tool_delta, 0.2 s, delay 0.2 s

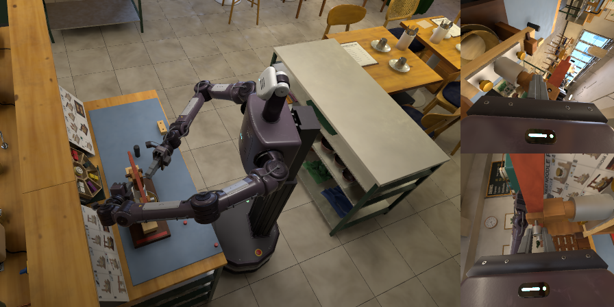R -188 1175 757, -36 0 -93, 0 100 0, 19. L -263 1203 718, 16 43 89, -20 -86 46, 0. Base. Camera 1490, 11 79 61, 99 -13 0

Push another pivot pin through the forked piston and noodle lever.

R510500510500500500481 L500500500500500500501 B500500500
